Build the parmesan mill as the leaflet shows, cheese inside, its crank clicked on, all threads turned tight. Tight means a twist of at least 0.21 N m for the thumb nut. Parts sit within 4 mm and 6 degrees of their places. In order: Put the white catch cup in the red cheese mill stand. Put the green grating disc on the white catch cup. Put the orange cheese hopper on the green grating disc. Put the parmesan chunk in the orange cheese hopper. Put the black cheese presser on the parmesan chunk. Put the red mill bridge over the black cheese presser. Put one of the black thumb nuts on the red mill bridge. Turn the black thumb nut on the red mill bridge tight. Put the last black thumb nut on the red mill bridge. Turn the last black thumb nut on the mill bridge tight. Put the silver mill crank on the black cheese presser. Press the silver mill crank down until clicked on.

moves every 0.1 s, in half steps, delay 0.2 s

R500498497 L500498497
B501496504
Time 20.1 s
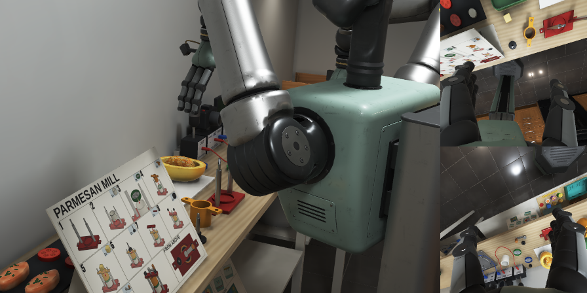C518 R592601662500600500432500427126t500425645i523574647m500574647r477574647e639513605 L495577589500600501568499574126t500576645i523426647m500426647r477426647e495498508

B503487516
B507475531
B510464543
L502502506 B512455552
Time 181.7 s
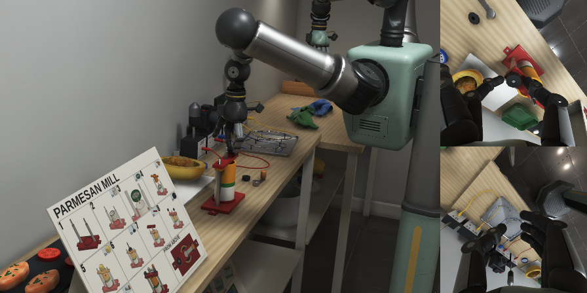C518 R597591820500600500555500417024t500478644i523520646m500520646r477519646e658508775 L513630668499600501542501409033t500526645i523397629m500475646r477400631e510534598

hold
hold
L502500498502504500500t500497500m500502500r500498498
L502500498502508500500t500495500m500506500
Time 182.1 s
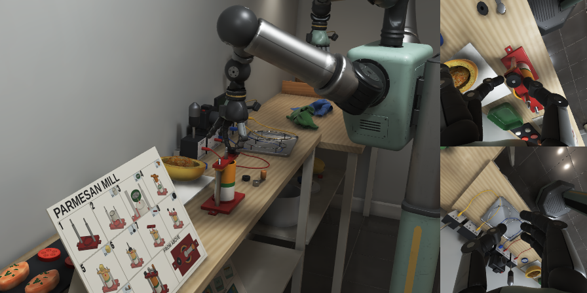C518 R597591820500600500555500417024t500478644i523520646m500520646r477519646e658509775 L513630668499600500554501416033t500526645i523397629m500475646r477400631e510533598

L502498498500518500500t500495500m500504500
L500498498498534500500t500495500m500504500r500497497
L500498498500566500500t500497500m500499500
L500500498500598500500t500489496i500502502m500516494r500498498e504488504
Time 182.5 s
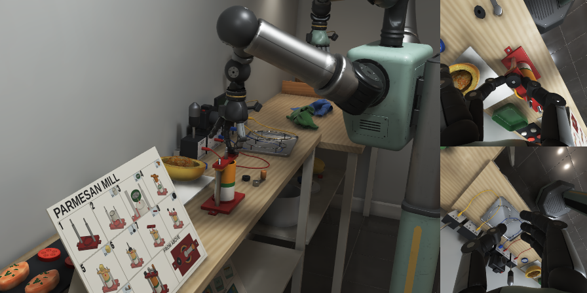C518 R597591820500600500555500417024t500478644i523520646m500520646r477519646e658509775 L513630668499600501545501411026t500522645i523397629m500479647r477401632e510533598

L500500498500614502500t500479491i500506505m500531486r500501501
L500498498500616502500t500471485m500541476r500504503e507486510
L500498498498618500500t500472486i500506505m500539478r500506504
L500498500498618500500t500472486i500506505m500539477r500506504
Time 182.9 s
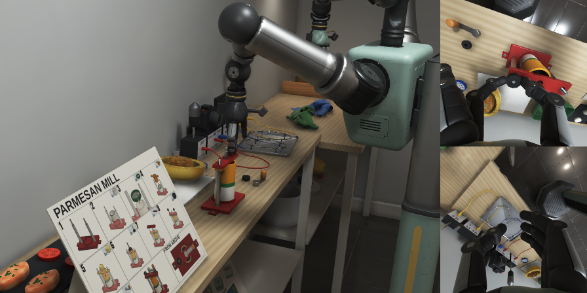C518 R597591820500600500555500417024t500478644i523520646m500520646r477519646e658508775 L513630668499600501473501404021t500520645i523401632m500482646r477402634e511531598

L502496500500616500500i500506505r500507504e506486506
L502496500500616500500i500507505r500507504
L502498500500616502500r500507504e508484508
L502498500500616502500r500507504e500498502
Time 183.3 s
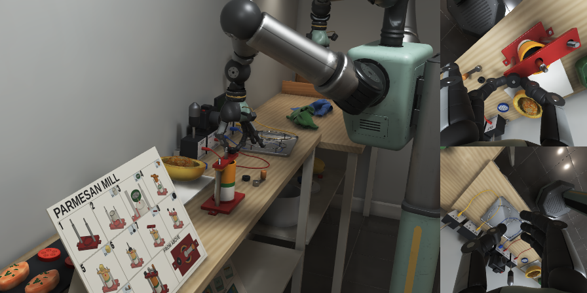C518 R597591820500600500555500417024t500478644i523520646m500520646r477519646e658508775 L513630668499600501408499461020t500520644i523407637m500482646r477410639e512529599

L502496500498618500500i500502501r500507504
L502498500498612500500i500502501r500507503
L502498500500588502500i500503502
L504496500500564502500i500504502r500503501
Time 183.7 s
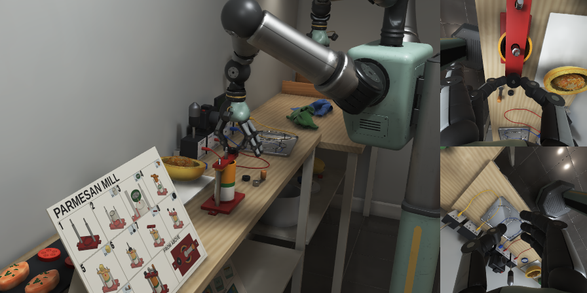C518 R597591820500600500555500417024t500478644i523520646m500520646r477519646e658508775 L513630668499600500411499546020t500520644i523412641m500482646r477418643e513528599

L504496500500554500500
L504498500500552500500
L504498500500552500500i500502501
L504496500500552500500i500503501e496508496
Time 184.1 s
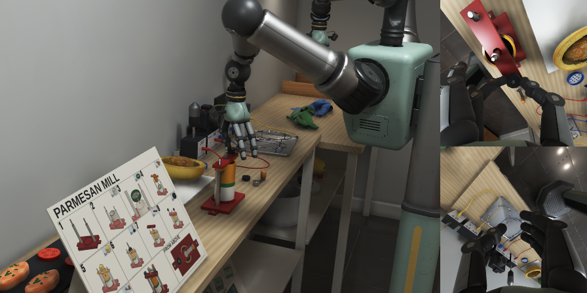C518 R597591820500600500555500417024t500478644i523520646m500520646r477519646e658508775 L513630668499600501444499583020t500520644i523417643m500482646r477422645e513527600

L504496500500552500500
L504498500500552500500e496508500
L504496500500552500500i500503501
L504496498500552500500
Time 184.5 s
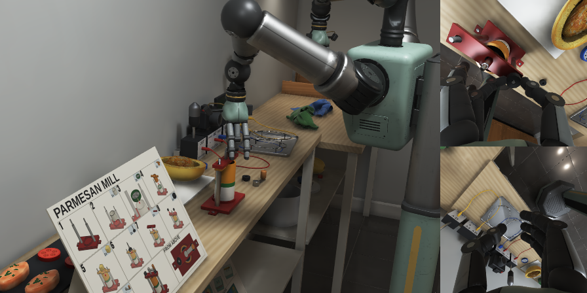C518 R597591820500600500555500417024t500478644i523520646m500520646r477519646e658508775 L513630668499600501481499598020t500520644i523420644m500482646r477422645e513528599

L504498498500550500500
L504498498500548500500
L504496498500538500500
L508496498500526500500
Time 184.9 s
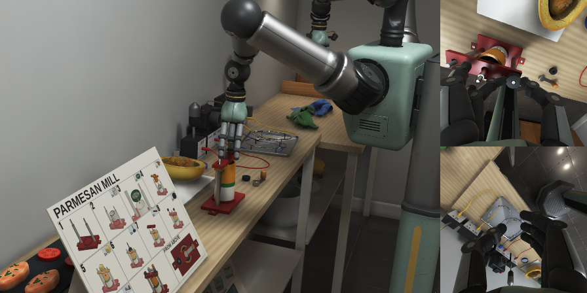C518 R597591820500600500555500417024t500478644i523520646m500520646r477519646e658508775 L512630668498600501518499598020t500520644i523422645m500482646r477422645e513528599

L510498495500520500500
L508498496500518498500
L508496496500518498500
L502498498500500500500
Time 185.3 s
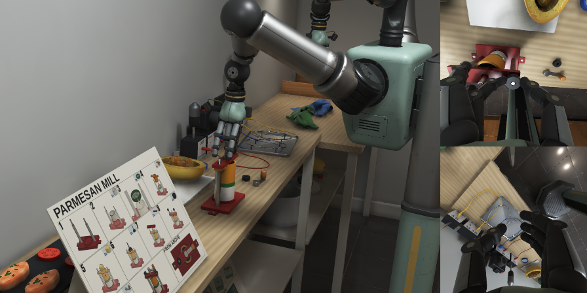C518 R596591820500600500555500417024t500478644i523520646m500520646r477519646e659508775 L512630668498600501537500593020t500519644i523422645m500482646r477422645e513528599

hold
hold
hold
hold
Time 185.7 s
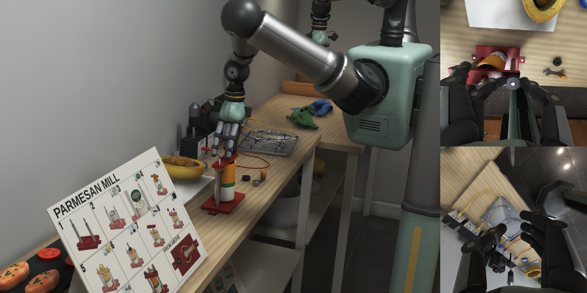C518 R597591820500600500555500417024t500478644i523520646m500520646r477519646e659508775 L512630668498600501538500592019t500519644i523422645m500482645r477422645e513528599

Lt500475488m500538479
Lt500487495m500520492
Lt500501500m500501500
Lm500499500
hold
Lt500500499
Lt500501500i500498499m500500499r500498499
Lt500505500i500496498m500496500r500495498
Lt500509500i500486492m500492500r500488494
Li500483490r500486492
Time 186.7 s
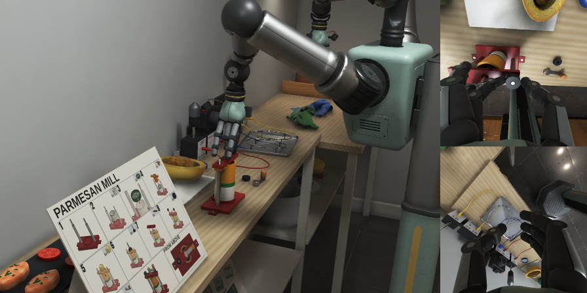C518 R597591820500600500555500417024t500478644i523520646m500520646r477519646e658508775 L512630668498600501538500592025t500522644i523422645m500479646r477422645e513528599

Lt500505500i500484490m500496500r500487492
Li500488492r500488492
Li500493494m500500501r500491493
Li500496496r500493495
